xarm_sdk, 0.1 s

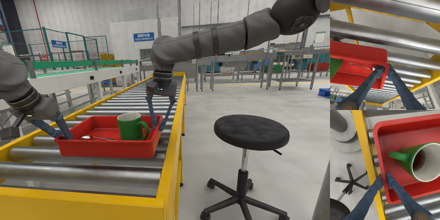R 479 158 79, 5 13 -99, 34 93 13, 3. L 493 468 79, 47 -18 -87, 35 94 -1, 3. Camera -43 245 304, 93 -20 -30, -23 -97 -5
right.set_servo_cartesian([478.6, 157.9, 79.3, 172.3, -0.1, 159.9])
right.set_gripper_position(20)
left.set_servo_cartesian([492.8, 468.3, 78.8, -179.6, 29.9, 159.7])
left.set_gripper_position(19)

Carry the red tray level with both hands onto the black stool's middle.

right.set_servo_cartesian([479.3, 148.8, 90.3, 172.0, -0.2, 159.4])
right.set_gripper_position(0)
left.set_servo_cartesian([493.3, 460.3, 89.8, -179.9, 29.9, 159.1])
left.set_gripper_position(0)
